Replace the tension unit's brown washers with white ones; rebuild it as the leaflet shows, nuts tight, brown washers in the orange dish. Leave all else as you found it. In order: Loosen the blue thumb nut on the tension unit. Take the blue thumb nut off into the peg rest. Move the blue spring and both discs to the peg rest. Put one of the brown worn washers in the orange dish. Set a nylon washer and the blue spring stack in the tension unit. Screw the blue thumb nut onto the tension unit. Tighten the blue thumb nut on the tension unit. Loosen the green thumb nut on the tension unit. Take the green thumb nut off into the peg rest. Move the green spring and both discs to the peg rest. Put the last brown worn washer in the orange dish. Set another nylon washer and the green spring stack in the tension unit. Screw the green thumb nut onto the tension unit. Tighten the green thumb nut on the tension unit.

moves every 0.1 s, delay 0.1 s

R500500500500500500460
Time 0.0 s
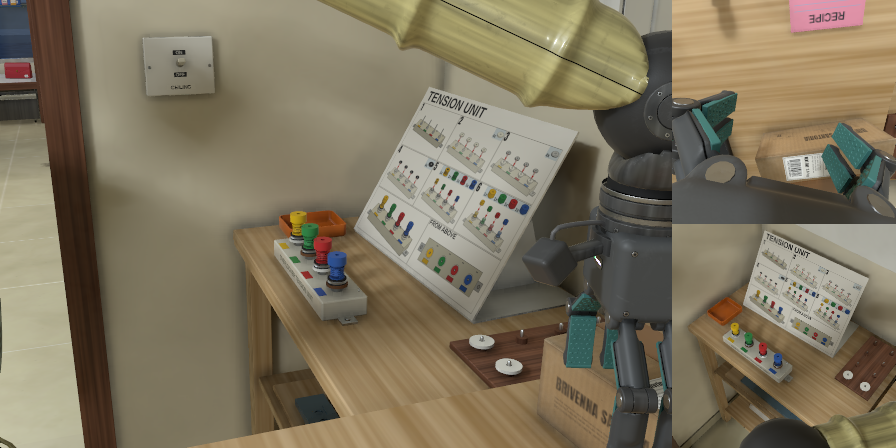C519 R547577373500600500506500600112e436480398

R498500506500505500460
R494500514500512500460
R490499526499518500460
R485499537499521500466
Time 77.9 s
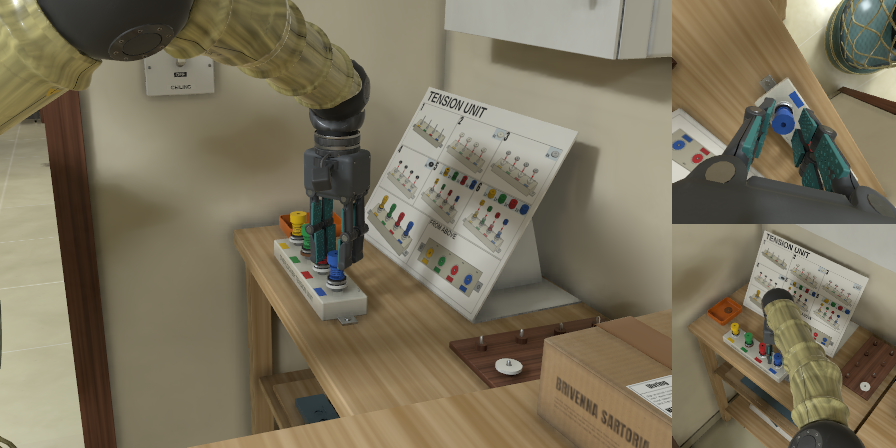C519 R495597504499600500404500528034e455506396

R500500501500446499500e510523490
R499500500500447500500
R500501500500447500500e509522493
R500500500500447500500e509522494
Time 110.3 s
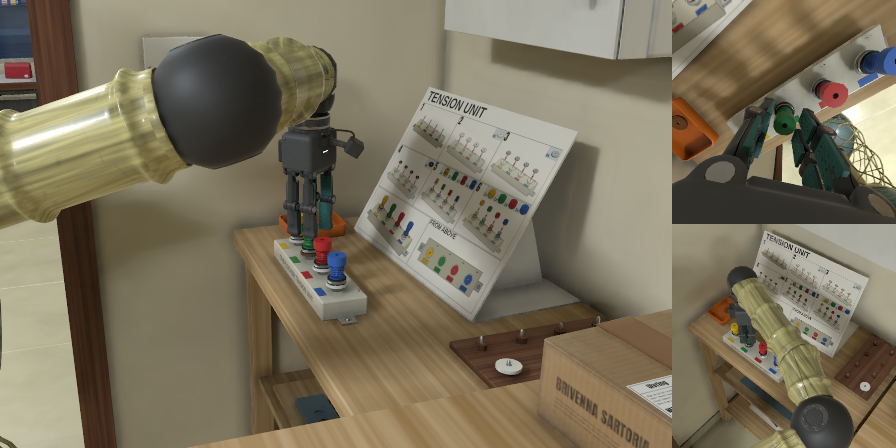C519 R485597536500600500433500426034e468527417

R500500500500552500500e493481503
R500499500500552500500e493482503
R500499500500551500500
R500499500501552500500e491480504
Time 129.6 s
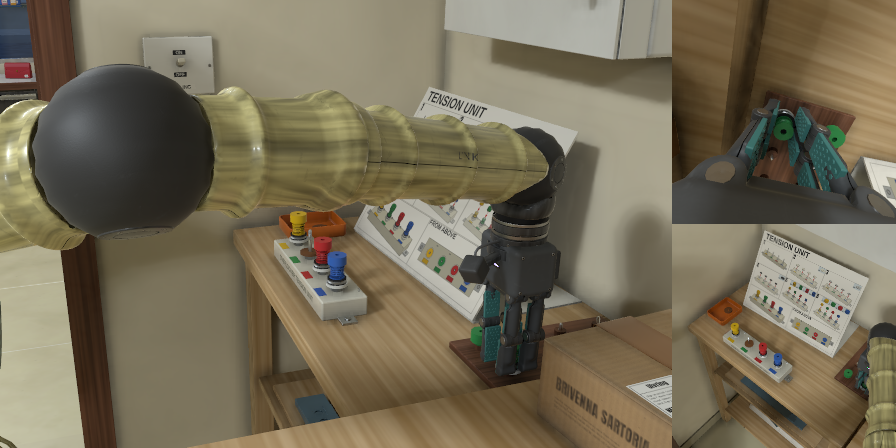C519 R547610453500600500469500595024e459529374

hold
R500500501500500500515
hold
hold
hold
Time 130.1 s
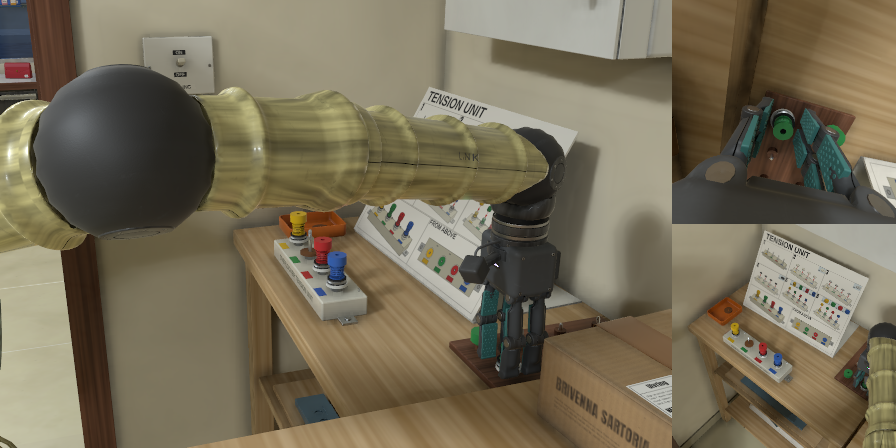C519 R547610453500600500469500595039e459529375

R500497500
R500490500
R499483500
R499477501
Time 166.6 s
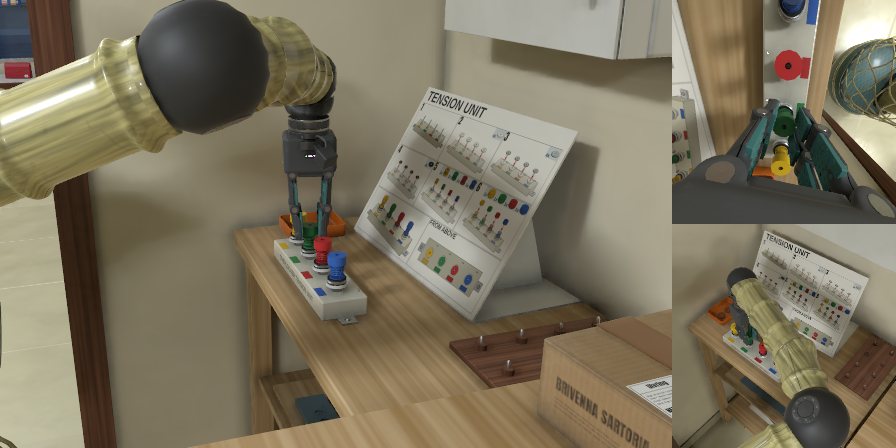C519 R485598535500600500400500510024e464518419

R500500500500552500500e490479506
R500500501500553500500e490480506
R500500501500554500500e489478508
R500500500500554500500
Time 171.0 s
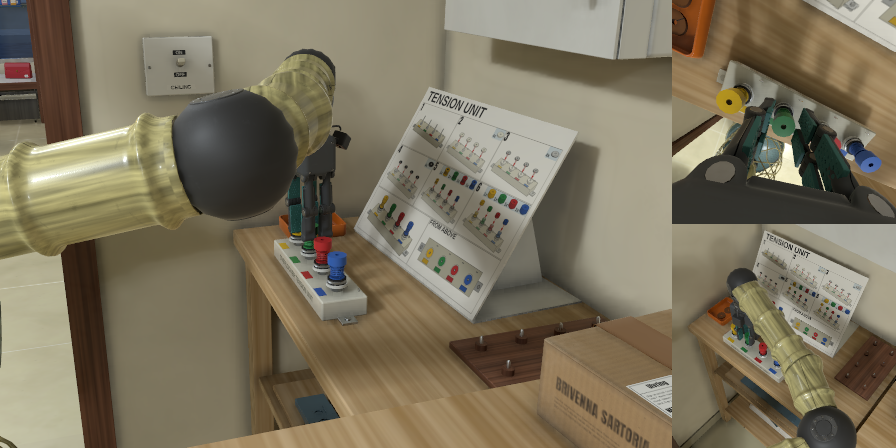C519 R485598536500600500557500418024e471539416

R500500500500501500500
R500500500500510500500e500501500
R500500500500530500500
R500500500501546500500e497489499
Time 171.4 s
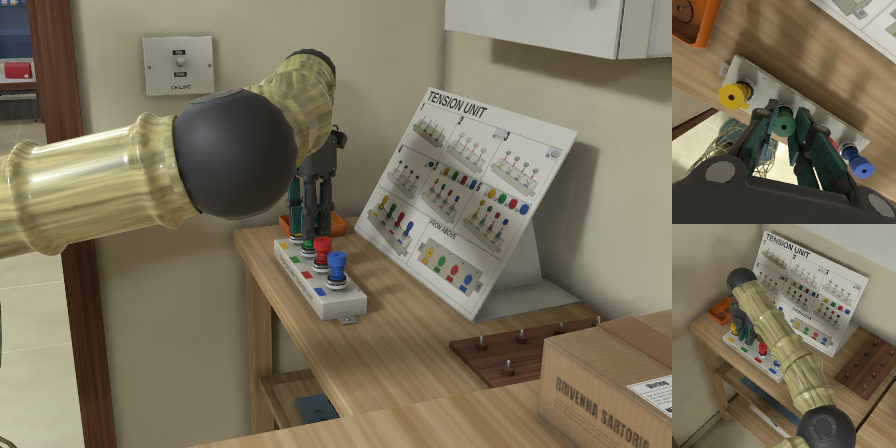C519 R485598536500600500547500412023e471538416

R500500500501551500500e497489500
R500500500501552500500e497488502
R500500500501552500500
R500500500501553500500e495484501
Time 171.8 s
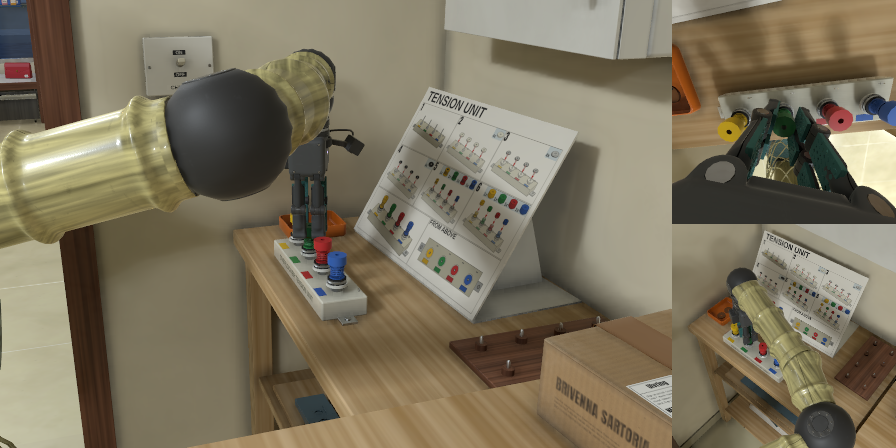C519 R485598535500600500472500404023e469532417

R500499500501552500500e496487502
R500499500501552500500
R500499501501552500500e494482502
R500499501500552500500e494484503
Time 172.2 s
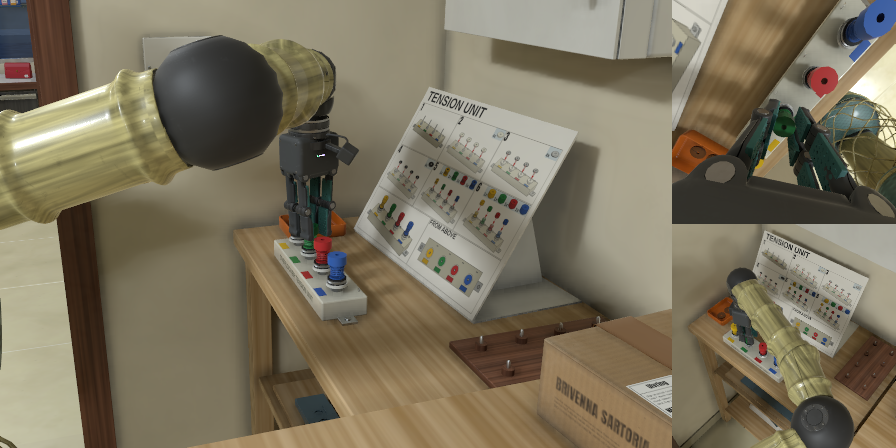C519 R485598535500600500408500461023e467525418

R500499501501552500500
R500499501501552500500e492480504
R500499501500552500500e492482504
R500499501500552500500
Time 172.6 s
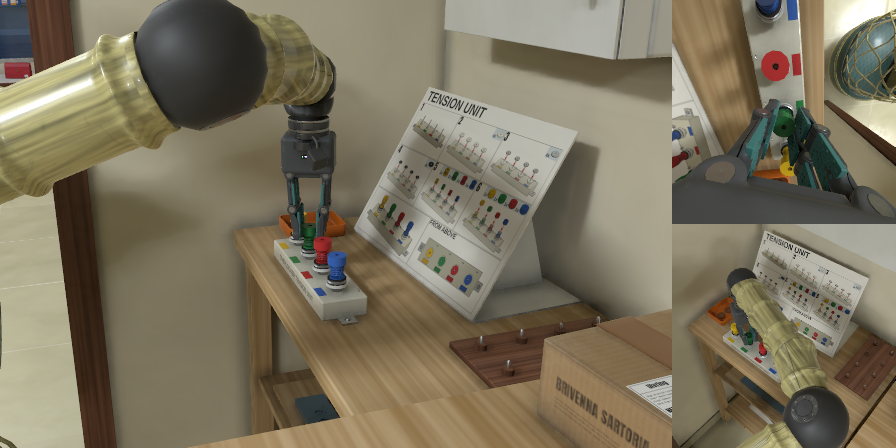C519 R485598535500600500404500529023e464517420

R500499501500553500500e490478507
R500499501501554500500
R500499501501555500500e487476509
R500499501500555500500e487477510
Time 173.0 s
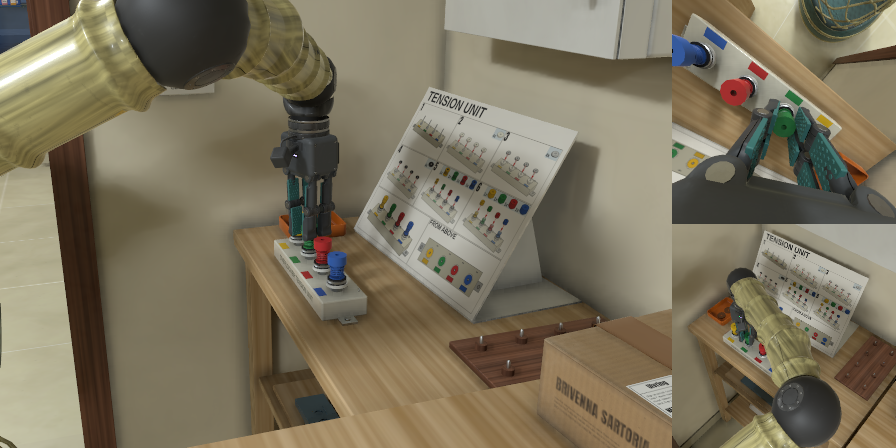C519 R485598535500600500455500589023e459507423

R500499501500554500500
R500499501500555500500e483474513
R500499500500555500500e483476513
R500499500500555500500e481475515
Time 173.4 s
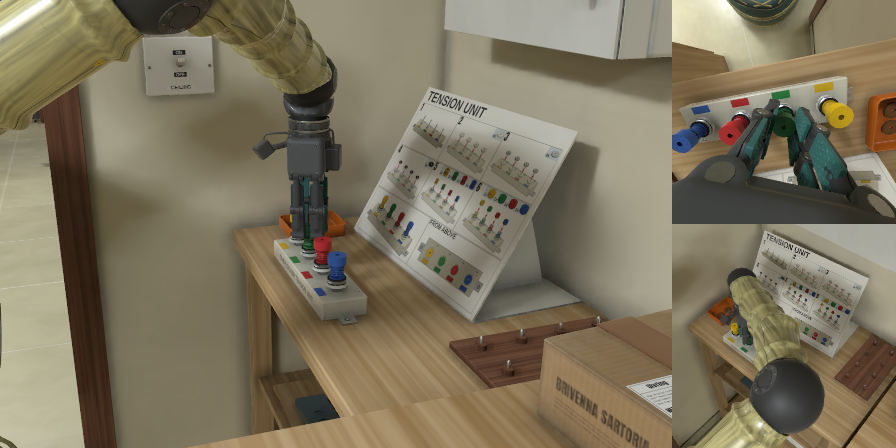C519 R485598535500600500545500589023e452496429

R500499500500555500500
R500499500500554500500e478475520
R500499500500540500500
R500499500500518499500
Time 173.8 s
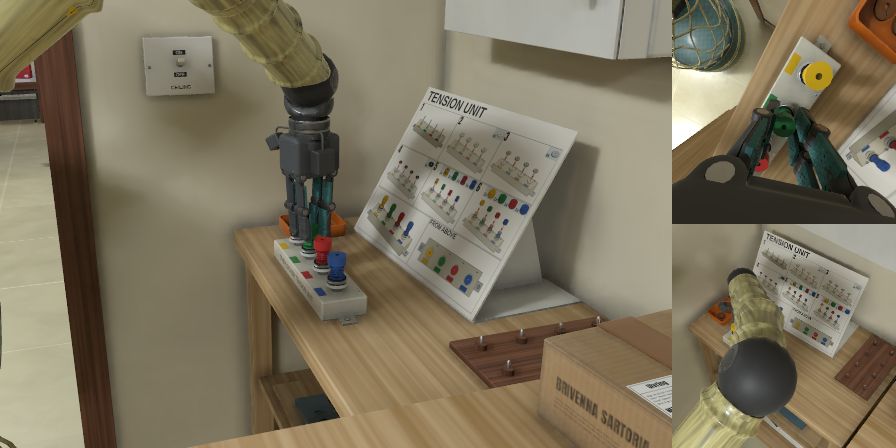C519 R485598535500600500592500539023e444486436

hold
hold
R500499500500500500511
R500499500500496500500
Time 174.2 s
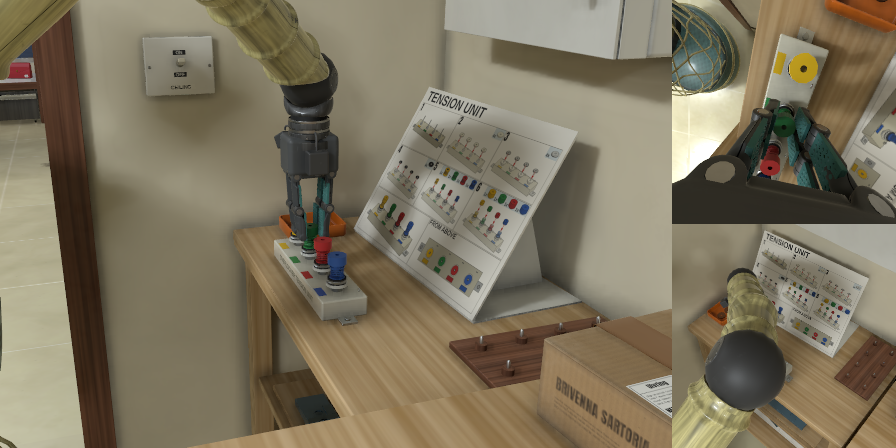C519 R485598535500600500595500531023e443486437

R500499500500476499500e511511490
R500500500499455499500e520521482
R501501500499447500500
R500500500500446500500e520526482
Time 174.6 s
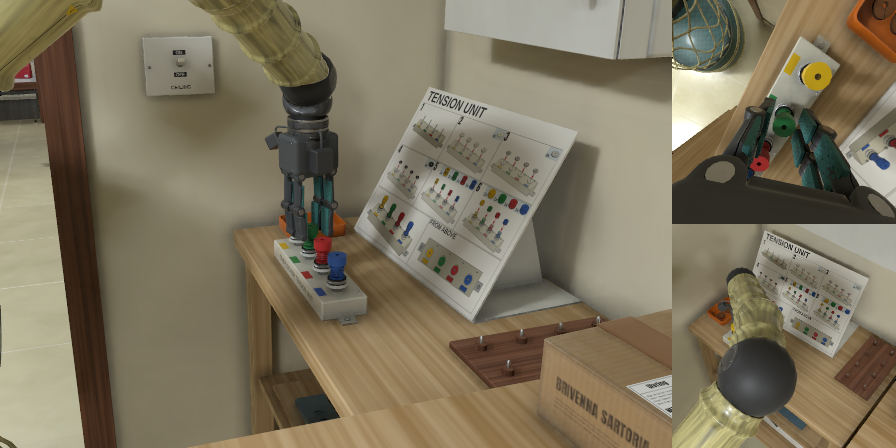C519 R485598535500600500572500570034e449493431

R499500501500445500500e520528482
R500500500500445500500e518527485
R500500500500445500500e516525487
R500500500500445500500e515525489
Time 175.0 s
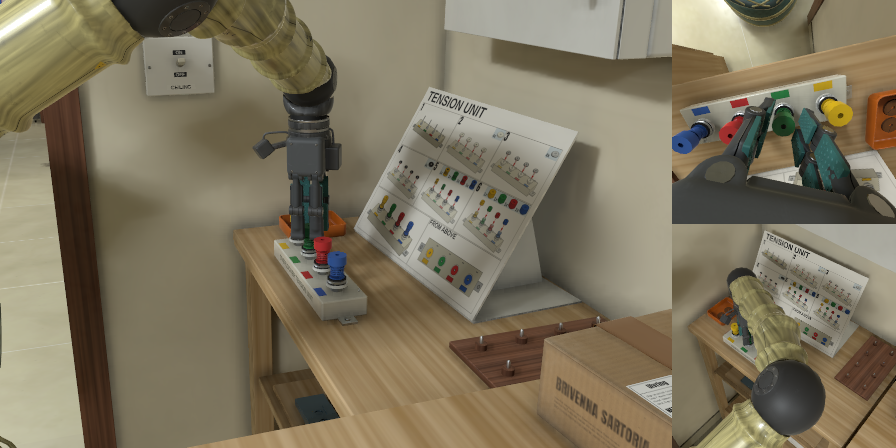C519 R485598536500600500486500599034e457505424

R500500500499445499500e514525491
R500501500499446499500
R499501500500447500500e511523493
R499500500500447500500e511524493
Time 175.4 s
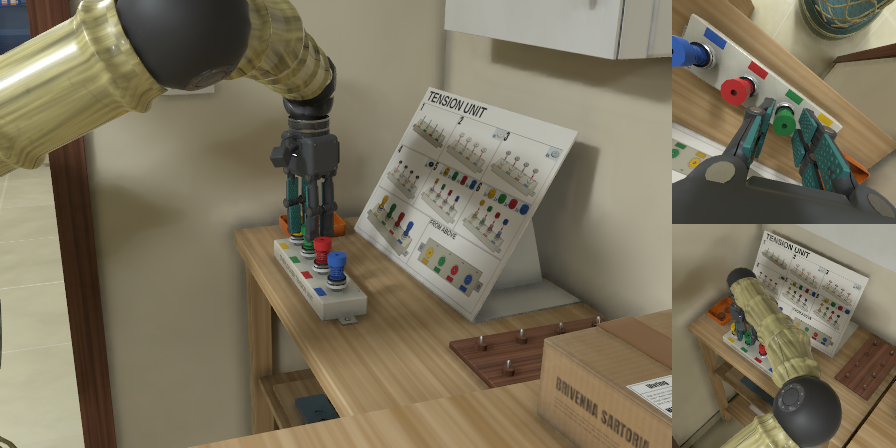C519 R485598536500600500424500565034e463515420

R500501500499447500500e510523495
R500500500499448500500
R500500501500448500500e507519496
R500500500500448499500e507519496
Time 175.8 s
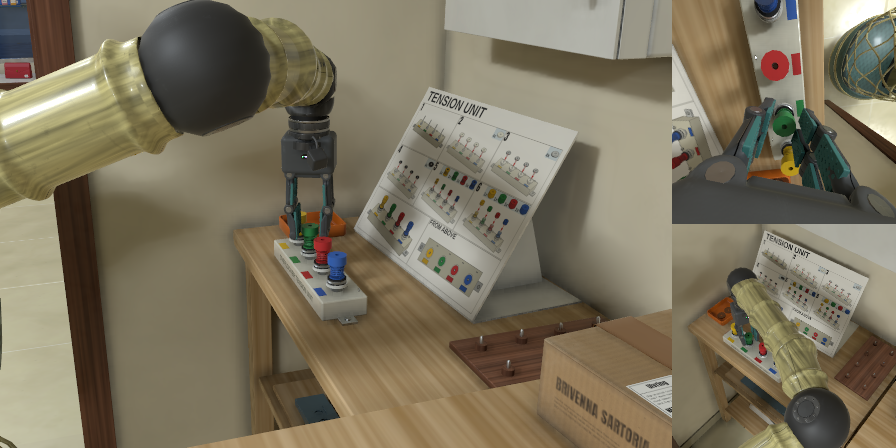C519 R485598536500600500400500491034e466524418

R500501499500448499500e507519497
R499500501500448500500e506517497
R499500500499448500500e506518500
R500500500499448500500
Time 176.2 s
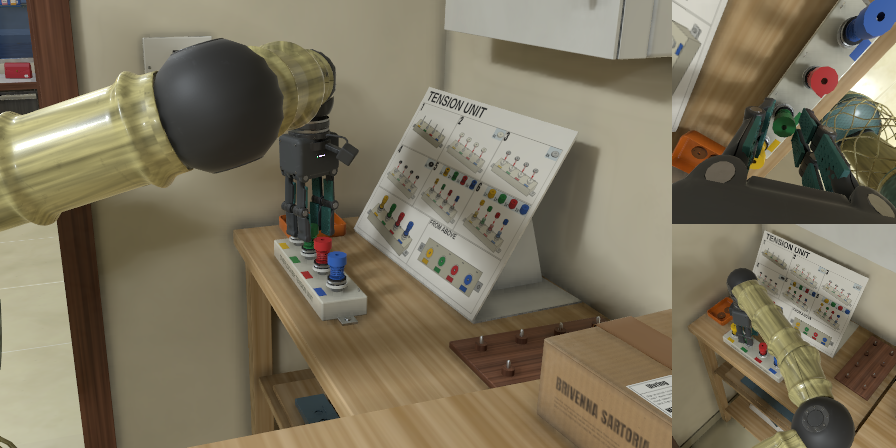C519 R485598536500600500437500423034e469532417

R500501500500448500500e504514499
R500500501500448499500e504515498
R500501500500448499500e504516499
R500500500500448500500e504515499
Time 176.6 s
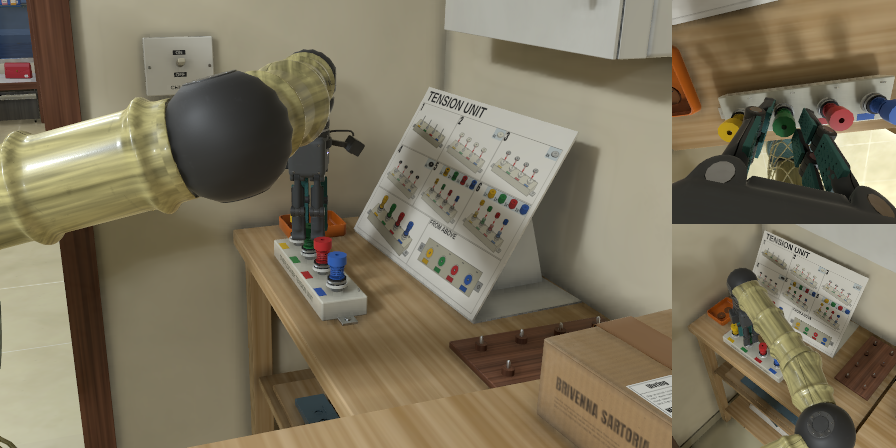C519 R485598536500600500520500402034e471538416

R499500500499456500466
R500500500500477500500
R499500501500494500500e501505500
hold
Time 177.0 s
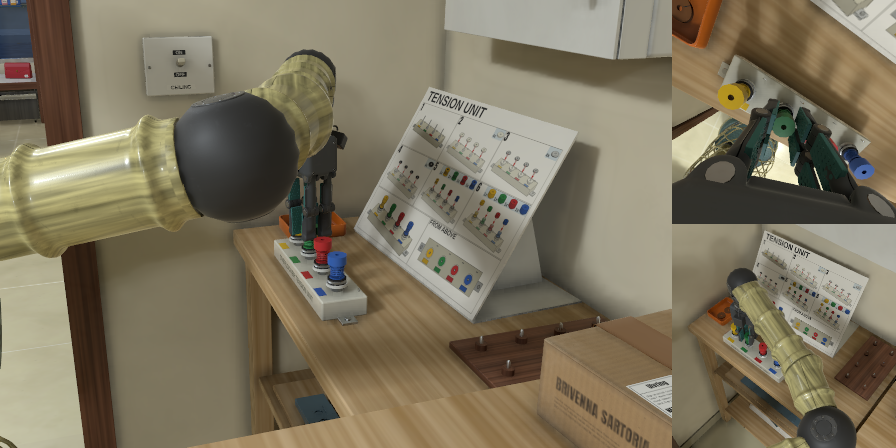C519 R485598536500600500557500418023e472541416

R500500500500509500500
R500500500500529500500e498492500
R500500500500545500500e497488501
R500500500500550500500e497488501
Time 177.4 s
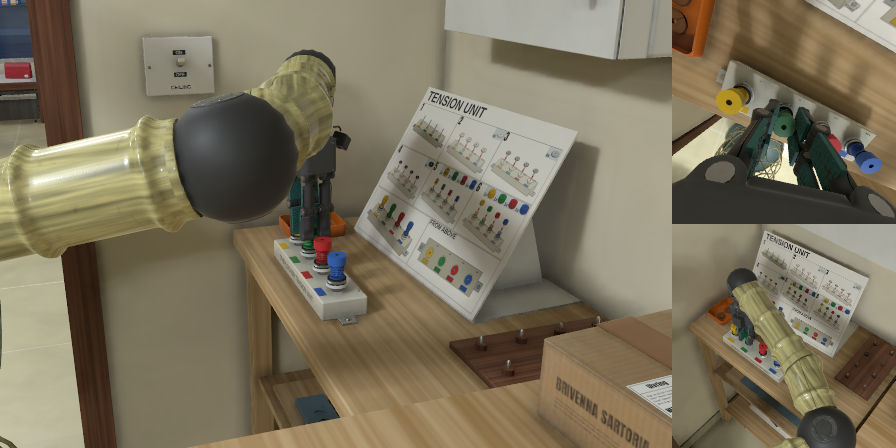C519 R485598536500600500531500405023e471538416

R500500500500550500500
R500500500500550500500e496485501
R500500500501551500500
R500500500501551500500e496487501
